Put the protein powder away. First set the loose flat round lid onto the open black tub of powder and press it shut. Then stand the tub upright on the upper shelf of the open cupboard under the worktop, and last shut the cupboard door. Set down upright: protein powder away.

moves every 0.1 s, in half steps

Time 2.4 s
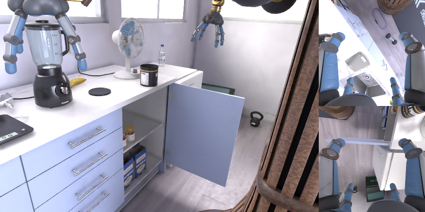C523 R579537612487599504470492595196t500390679i609500679m500609679r391500679e518460533 L426530397495599512593509466195t500610679i610500679m500390679r390500679e496458467

R501498496 L501500497
R501502496 L501504497
R501514497e499520498 L501516496e497520499
R501530497e500536500 L501532496e497536499
R501542497e497548499 L501544497e498548501
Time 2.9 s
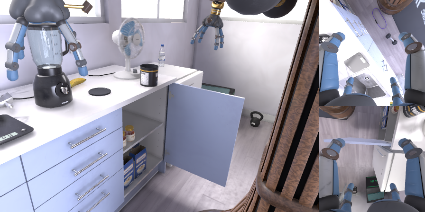C523 R579542612487599504470492595196t500390679i609500679m500609679r391500679e518464533 L426535396495599512593509465195t500610679i610500679m500390679r390500679e496462467

R501546497e497548499 L499548498e498550501
R501546496e497548499 L501548496e498548501
R501538496e497544499 L501540496e497544499
R501534497e499540498 L501536496e498540501
R501534497e499542498 L502536495e500542500
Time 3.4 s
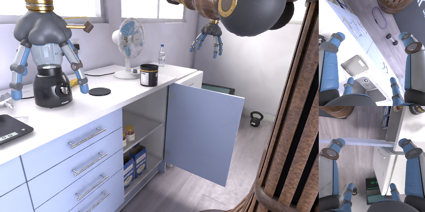C523 R579555612487599504470492595196t500390679i609500679m500609679r391500679e518475533 L426548396495599512593509465195t500610679i610500679m500390679r390500679e496474467

R501540497e497546499 L501542497e500546500
R501538497e497546499 L501540497e498546501
R501528497e499538498 L501530497e500536500
R501512496e499524498 L501514496e499522498
R501500496
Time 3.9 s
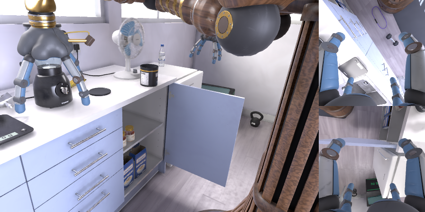C523 R579562612487599504470492595196t500390679i609500679m500609679r391500679e518485533 L426555396495599512593509465195t500610679i610500679m500390679r390500679e496483467

hold
L501500497
hold
Rt500502500i499500500m500499500r501500500
R486498490498496501500t500507500i493500500m500493500r507500500 L514504491505502496500
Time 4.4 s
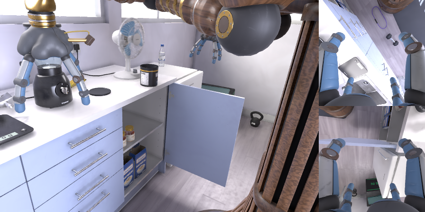C523 R578562612487599504469493595196t500392679i609500679m500609679r391500679e518485533 L426555397495599512593509465195t500610679i610500679m500390679r390500679e496483467

R468494482496492499500t500512500i488500500m500488500r512500500 L530508483510502492500
R443490472491488499500t500511500i489500500m500489500r511500500 L549516472515504488500
R423488462487484498500t500508500i489500500m500489500r511500500 L567522463520506484500
R410490458484482497500t500505500i489500500m500489500r511500500 L578522461523506481500e447476460
R408490457484480497500t500504500i489500500m500489500r511500500 L581522460525508480500e440476451
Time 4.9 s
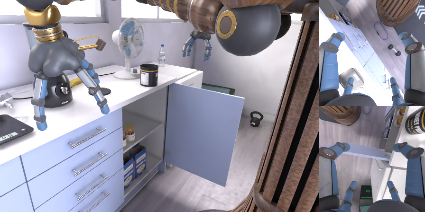C523 R559560603489599491456503590165t500406679i590500679m500590679r410500679e512484523 L443560389509595529592503462195t500610679i610500679m500390679r390500679e487478461

R406490457483480500500t500506500i496500500m500496500r504500500 L583524459527508480500e432486446
R406490457483480500500t500507500i496500500m500496500r504500500 L585524459526508478500e427494439
R406490457483480500500t500498500i497500500m500497500r503500500 L585524459526508478500e429468426
R406490457483480500500t500508501i481500500m500481500r519500500e490484465 L583526459524508479500e430468417
R408490457485480499500t500501500i499500500m500499500r501500500e495464470 L583524459524508479500e429500421
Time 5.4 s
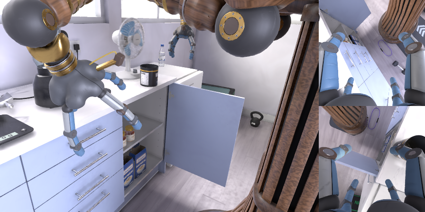C523 R533558591495596474440518578145t500413680i578500679m500578679r422500679e508481511 L466567380528582550589497455195t500610679i610500679m500390679r390500679e468471442

R408490457485480499500t500506500i496500500m500496500r505500500e495472470 L583524459524508479500e429528426
R408492457487480500500t500500499i509500499m500509499r491500499e492492471 L584526461524508479500e432542423
R406496457491482499500t500501499e488504468 L583528466526508478500e436548423
R406496457494484500500 L581528471525508480500e443528412
R408498457496486501500i502500500m500502500r498500500 L575528477524506485500e451514411
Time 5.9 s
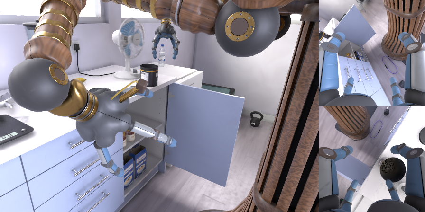C523 R507556579502594465428526565150t500415679i584500679m500584679r416500679e505478500 L489573372544561565585494448195t500610679i610500679m500390679r390500679e450479418

R410500456499486503500 L549520495516502492500e473512448
R410502456501488502500 L518512515506498500500e497504491
R409504459503490503500 L502504518501498504500e505498509
R410508458505490502500
R410508456508490504500
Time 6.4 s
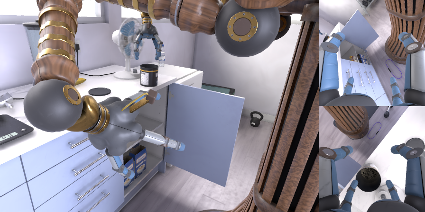C523 R481558566505595468421524557150t500416679i585500679m500585679r415500679e502479489 L492576374544557569586496448195t500610679i610500679m500390679r390500679e446480411

R409508454510490505500
R409508454513492506500
R411510453515494505500
R412510455517494505500
R410512458515492505500
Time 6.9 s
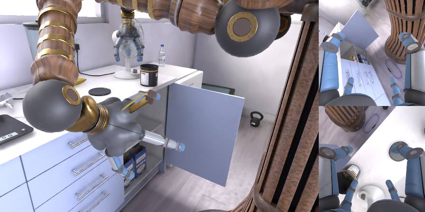C523 R455561554504598481417514553150t500416679i585500679m500585679r415500679e500483475 L492576374544557569586496448195t500610679i610500679m500390679r390500679e446480411

R410510458515492505500
R412510455515494505500
R412512455515494505500
R412514455515492505500e494542489
R418530461515492505500e493550498
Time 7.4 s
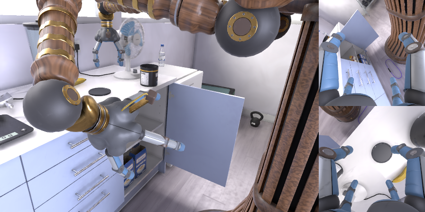C523 R430565542502600495413504549150t500416679i585500679m500585679r415500679e499490468 L492576374544557569586496448195t500610679i610500679m500390679r390500679e446480411

R428552466512494504500e498546505
R451574477508496504500e498550511
R475590490504498505500e496560512 L503498501
R491598499501500504500e499558515
R499594503e501554521
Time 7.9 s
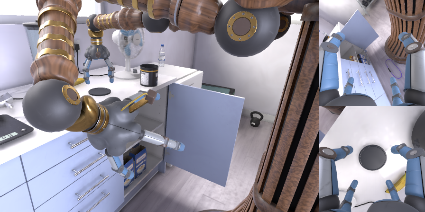C523 R419587537501600500411501546150t500416679i585500679m500585679r415500679e498504469 L492576374544557569586496448195t500610679i610500679m500390679r390500679e446480412

R503576503
R505554502
R505528502
hold
hold
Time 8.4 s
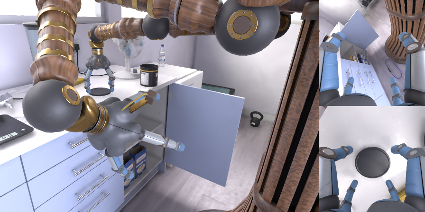C523 R419598538500600500411500547150t500416679i585500679m500585679r415500679e499511470 L492576374544557569586496448195t500610679i610500679m500390679r390500679e446480411

hold
hold
hold
hold
R507496502 L505498502
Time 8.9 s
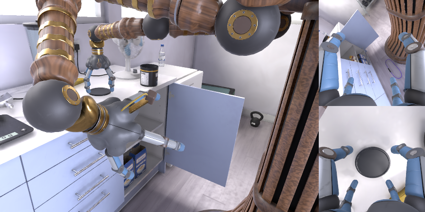C523 R419598538500600500411500547150t500416679i585500679m500585679r415500679e499511470 L492576374544557569586496448195t500610679i610500679m500390679r390500679e446480411

hold
L504498501
hold
hold
Rt500505500i496500500m500496500r504500500
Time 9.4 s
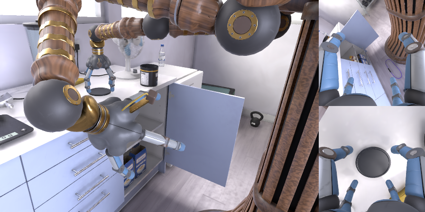C523 R420597538500600500412500547150t500416679i585500679m500585679r415500679e499511470 L492576374544557569586496448195t500610679i610500679m500390679r390500679e446480411

R504504499t500506500i495500500m500495500r505500500
R503508497t500505500i495500500m500495500r505500500
R503510497i494500500m500494500r506500500
R504508499t500511500i481500500m500481500r519500500
R504510501t500498500i498500500m500498500r502500500
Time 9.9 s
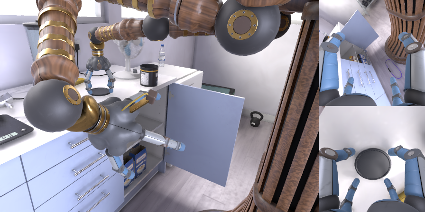C523 R420600537500600500411500547133t500423679i575500679m500575679r425500679e499512470 L492576374544557569586496448195t500610679i610500679m500390679r390500679e446480411

R504510501t500507500i489500500m500489500r510500500
R504510501t500495500i509500500m500509500r491500500
R504510501
R504498501t500495500i510500500m500510500
Ri504500500m500505500
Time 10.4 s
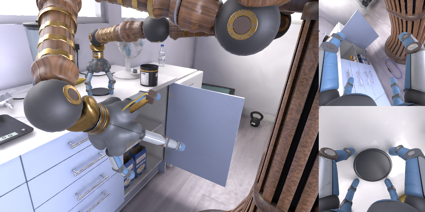C523 R420601537500600500412500547137t500422679i578500679m500578679r422500679e499513470 L492576374544557569586496448195t500610679i610500679m500390679r390500679e446480411

Rm500502500
hold
Rm500499500
hold
hold
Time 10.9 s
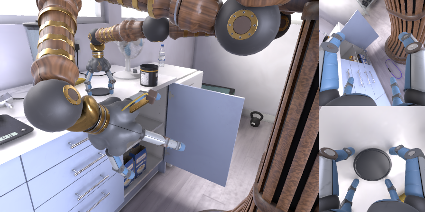C523 R420601537500600500411500547138t500421679i579500679m500579679r422500679e499513470 L492576374544557569586496448195t500610679i610500679m500390679r390500679e446480411

hold
R504500501t500502500i499500500m500499500r501500500
Rt500507500i493500500m500493500r507500500
Rt500512500i489500500m500488500r512500500
Rt500512500i489500500m500488500r512500500
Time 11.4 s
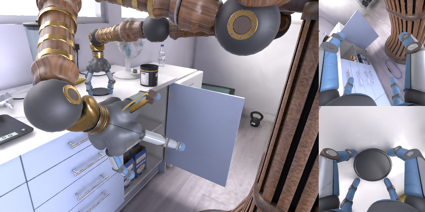C523 R420602537500600500411500547122t500430679i571500679m500571679r430500679e499513470 L492576374544557569586496448195t500610679i610500679m500390679r390500679e446480411

Rt500511500i488500500m500488500r512500500
Rt500500499i499500500m500499500r501500500
Rt500503499i495500499m500494499r505500499
Rt500504499i493500499m500492499r507500499
hold
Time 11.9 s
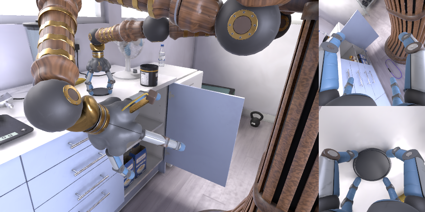C523 R420601537500600500411500547116t500433678i569500679m500568679r433500679e499513470 L493576374544557569586496448195t500610679i610500679m500390679r390500679e446480411

hold
R504486501m500494499
R507468502
R513450506t500506500i492500499m500492499r508500499
R520434510t500507499i491500499m500492499r509500499
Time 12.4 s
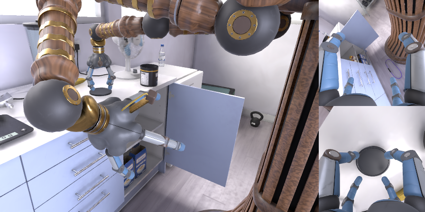C523 R421594538500600500411500547102t500439678i560500678m500560678r441500678e499509468 L492576374544557569586496448195t500610679i610500679m500390679r390500679e446480411

R528422513t500501501i499500501m500500501r501500501
R522446509t500503501i497500501m500497501r502500501
R510480503t500503501i498500501r501500501
Rt500505500i496500500
R503500501500500500500t500501500r502500500
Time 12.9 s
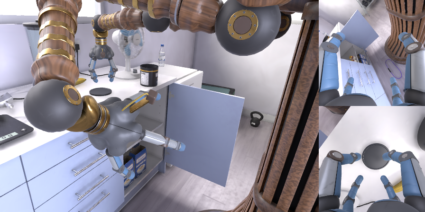C523 R424585540500600500411500547092t500444679i555500679m500556679r445500679e499503466 L492576374544557569586496448195t500610679i610500679m500390679r390500679e446480411

R502502499t500496500i503500500m500503500r498500500
R501506497t500486501i514500501m500514501r486500501
R499510498t500478500i523500500m500523500r477500500
R499512496t500480500i522500500m500522500r477500500
R497514497
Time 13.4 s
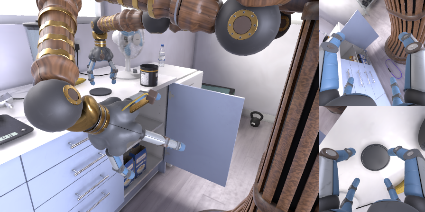C523 R423588539500600500411500547136t500422679i577500679m500577679r423500679e499505466 L493576374544557569586496448195t500610679i610500679m500390679r390500679e446480411

R497514497
R499512498m500502500
R499510498
R499510496
R499512496
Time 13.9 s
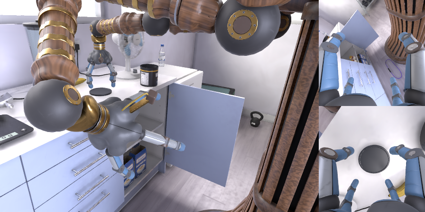C523 R422591538500600500412500547142t500419679i580500679m500581679r419500679e499507467 L493576374544557569586496448195t500610679i610500679m500390679r390500679e446480411

R497512497
R497510499
R499512498
R499512498
R500512500
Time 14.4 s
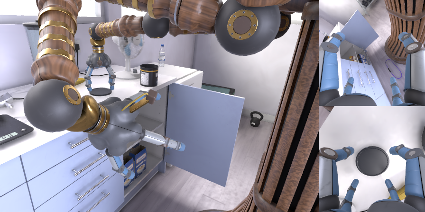C523 R420595537500600500411500547142t500419679i580500679m500581679r419500679e499509468 L492576374544557569586496448195t500610679i610500679m500390679r390500679e446480411

R502514499
R502516499
R503516501
R504514501
R504514501
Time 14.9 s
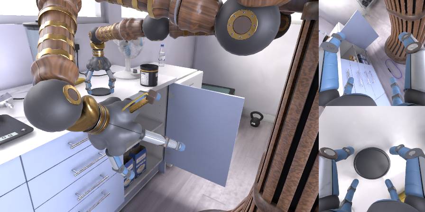C523 R420599537500600500412500547142t500419679i580500679m500581679r419500679e499512469 L492576374544557569586496448195t500610679i610500679m500390679r390500679e446480411

R504516501
R504516501
R502510499
hold
hold
hold
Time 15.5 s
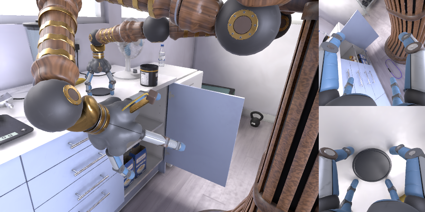C523 R420602537500600500411500547142t500419679i580499679m500581679r419499679e499513470 L493576374544557569586496448195t500610679i610500679m500390679r390500679e446480411

hold
R504500501t500502500i499501500m500499500r501501500
Rt500508500i494501500m500494500r506501500
Rt500513500i488500500m500488500r512500500
Rt500510500i488500500m500488500r512500500
R504498499t500508500i488500500m500488500r512500500
Rt500499500i488500500m500501500r512500500
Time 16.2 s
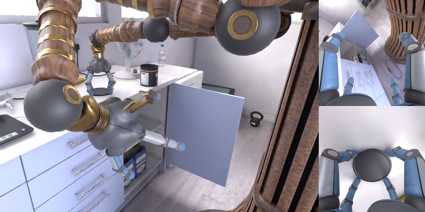C523 R420602537500600500411500547121t500430679i571500679m500571679r430500679e499513470 L492576374544557569586496448195t500610679i610500679m500390679r390500679e446480411

Rt500500499i499500500m500499500r501500500
R503500501t500504499i495500499m500494499r505500499
Rt500507499i490500499m500489499r510500499
hold
hold
R504484501
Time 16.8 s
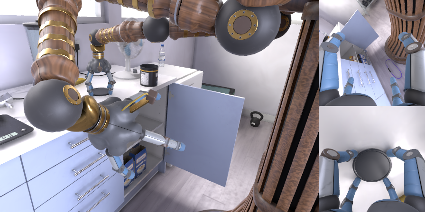C523 R420602537500600500411500547120t500431679i570500679m500570679r431500679e499513470 L492576374544557569586496448195t500610679i610500679m500390679r390500679e446480411

R507468502
R515448505
R523436511
R528418513
R534408518
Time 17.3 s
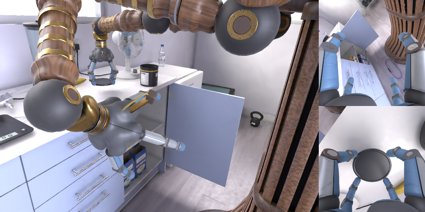C523 R425585540499600500411499546120t500431679i570500679m500570679r431500679e499505466 L493576374544557569586496448195t500610679i610500679m500390679r390500679e446480411

R540404522499496498500
R546408528499492498500
R556420537499484498500
R565434545499476498500
R566454548500470500500
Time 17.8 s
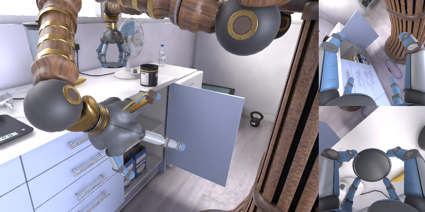C523 R439564549499600500406500533120t500431679i570500679m500570679r431500679e499491464 L493576374544557569586496448195t500610679i610500679m500390679r390500679e446480412

R563472550500468500500
R560486549501466497500
R557492547501466497500
R557494545500466500500
R559494545500466500500
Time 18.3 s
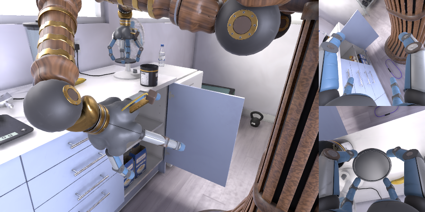C523 R454561562499600500400499500120t500431679i570500679m500570679r431500679e500487468 L492576374544557569586496448195t500610679i610500679m500390679r390500679e446480411

R559492545500466500500
R557492545501466497500
R557492545501466497500
R557494545500466500500
R557494545500466500500
